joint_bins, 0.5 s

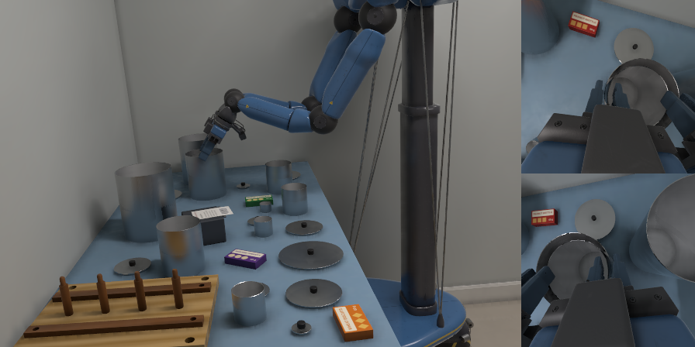R joints -14 22 88 -7 -75 11, 677 -95 167, 59 3 -81, 4 -100 0, 21. L joints -22 24 84 -14 -76 23, 671 35 168, 58 2 -81, 4 -100 0, 21. Torso joints 733. Base. Camera 501 1814 574, -2 -96 -27, -100 4 -8

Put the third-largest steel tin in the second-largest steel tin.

127 122 135 125 138 129 0 127 122 134 122 139 131 1 128 128 128 128
